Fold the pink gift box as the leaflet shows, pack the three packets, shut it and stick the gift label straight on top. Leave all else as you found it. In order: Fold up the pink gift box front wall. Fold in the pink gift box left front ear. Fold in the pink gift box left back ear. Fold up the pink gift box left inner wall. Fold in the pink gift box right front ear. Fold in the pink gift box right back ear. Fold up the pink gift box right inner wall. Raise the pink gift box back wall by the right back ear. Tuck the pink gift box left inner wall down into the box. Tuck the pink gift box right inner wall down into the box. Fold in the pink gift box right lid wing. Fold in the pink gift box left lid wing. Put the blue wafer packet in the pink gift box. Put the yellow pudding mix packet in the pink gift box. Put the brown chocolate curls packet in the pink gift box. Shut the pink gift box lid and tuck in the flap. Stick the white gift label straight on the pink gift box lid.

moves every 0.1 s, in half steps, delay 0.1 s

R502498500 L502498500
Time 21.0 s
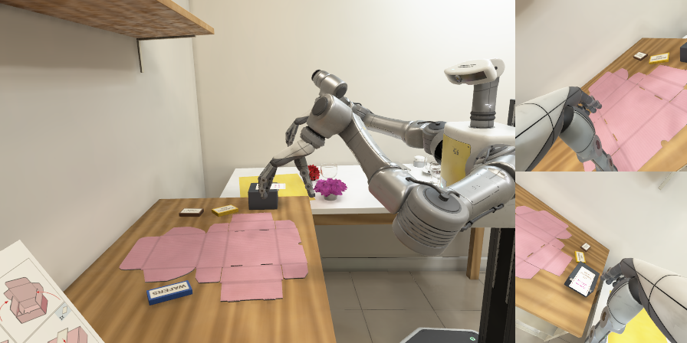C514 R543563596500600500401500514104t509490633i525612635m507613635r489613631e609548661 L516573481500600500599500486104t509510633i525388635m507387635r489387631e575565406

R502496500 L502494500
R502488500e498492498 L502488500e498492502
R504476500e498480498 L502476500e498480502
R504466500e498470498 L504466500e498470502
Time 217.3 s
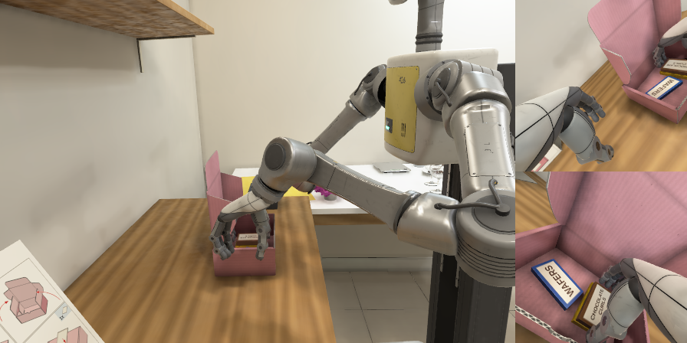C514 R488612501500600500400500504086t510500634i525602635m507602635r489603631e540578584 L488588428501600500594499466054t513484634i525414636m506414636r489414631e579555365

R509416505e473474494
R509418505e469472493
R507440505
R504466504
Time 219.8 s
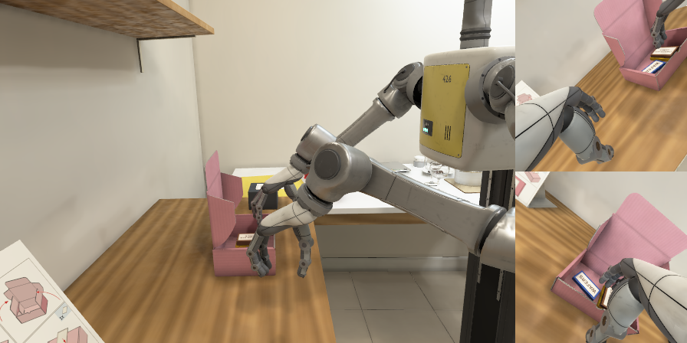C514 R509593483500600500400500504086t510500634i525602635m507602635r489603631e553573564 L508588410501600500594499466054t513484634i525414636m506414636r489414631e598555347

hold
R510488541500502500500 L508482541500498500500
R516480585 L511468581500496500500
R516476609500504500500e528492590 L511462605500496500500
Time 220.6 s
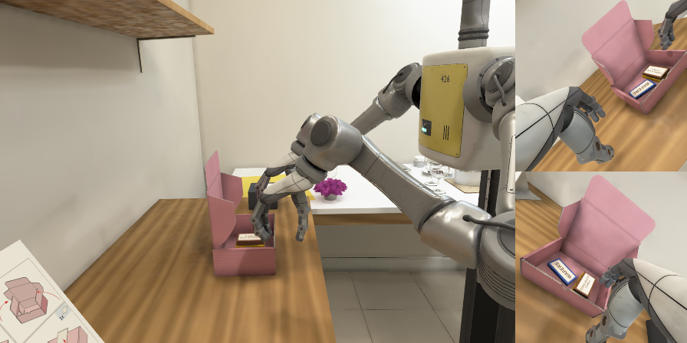C514 R512588506500600499400500507086t510500634i525602635m507602635r489603631e561571586 L509580431501600500595499470054t513484634i525414636m506414636r489414631e582561359

R460492588498498500500t500503500i500498500m499498500r500498500e531468572 L511462599500496500500
R442502565488502501500t500504500m499499500r500497500e527480552 L511464599500496500500
R437510542480506500500t500509501i499496500m500498500r500495500 L511464599500496500500t500499500
R451514512474510500500t500503500i500498500m500497500r500498500 L511462597500496500500
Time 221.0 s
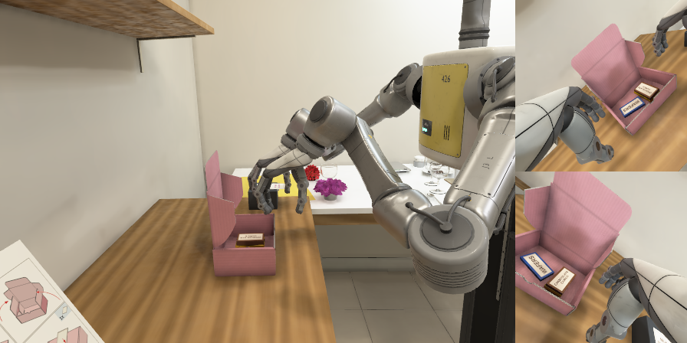C514 R504586526500600496400500507083t511502634i525600635m506601635r489601631e568565601 L512572455500600500597500474054t513485634i525414636m506414636r489414631e565563375

R469516493470514503500t500503500m500499500r500496500 L506460594502494502500t500498500i500502500m500502500r500502500e429472583
R480516484468514505500t500505500i500497500m500498500r500496500 L487454581505492506500t500497500e428436553
R486514483470514503500t500502500m500497500r500497500 L464448567509490509500t500492499i500504499m500503499r500504500e434414530
R491510485478510502500t500502500i500495500m500495500r500497500 L440444544511490511500t500498500i500502500m500503500r500502500e453428518
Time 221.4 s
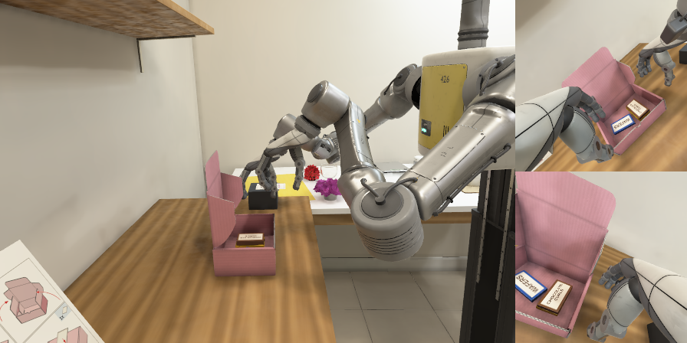C514 R496589526499597476401502515075t511507634i525598635m506599635r489596631e573569602 L511564475498600501598502479051t513483634i525416636m506416636r489415631e549556392

R495504490488506501500i500499500m500499500 L424446525513488513500t500498500i500502500m500502500r500504500e471456515
Rt500505500i500497500m500499500r500499500 L417448513516488517500t500495499i500504500m500503500r500504500e483474514
R502498496t500500499i500499500m500499500 L415448510516488517500t500498500i500503500r500503500
Rt500502500i500498500 L412450506513490515500t500501500i500501500m500501500r500503500
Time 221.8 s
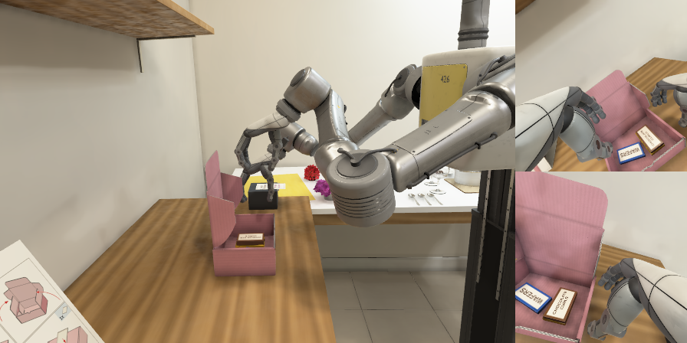C514 R494591524497594466402504520069t512509634i525594635m506596635r489594631e576573600 L496552483489599508599512488044t514479634i525419635m506418635r489419631e541545396

Rt500498500i501500500m500498500 L408458506511492513500t500497500i500502500m500502500r500503500
Ri500501500 L404466505507494509500t500500501i500501500m500501500r500502500
Rt500498500i500501500 L406476500505496506500t500501500i500501500
L430484498t500497500i500503500m500502500e489478513
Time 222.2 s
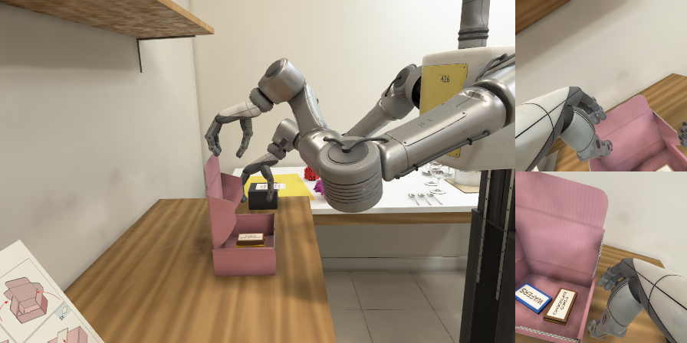C514 R494591524497594466402504520067t512510634i525593635m506594635r489594631e576573600 L479544485481597514598520494040t514477634i525421635m506420635r489423631e538540401

L459490496t500498500i500501500m500501500e494486505
L483494493500500504500t500498500e498496500
Lt500494499i500503500m500502500e500502500
Lt500499500i500501500m501500500
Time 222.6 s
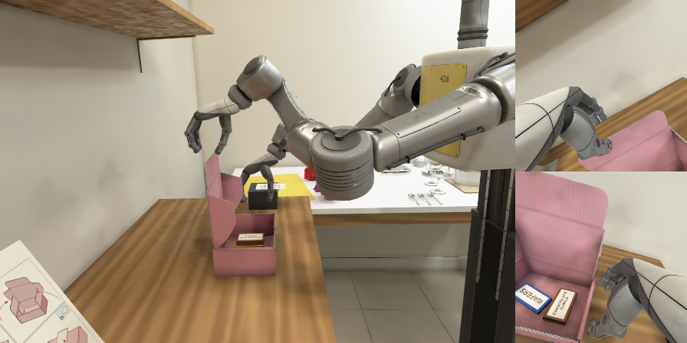C514 R494591524497594466402504520069t512509634i525594635m506594635r489594631e576573600 L465542485479597515598521496036t514475634i525423635m506422635r489423631e536536403

Lt500501500m500502500
Lm500501500
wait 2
R504498496
hold
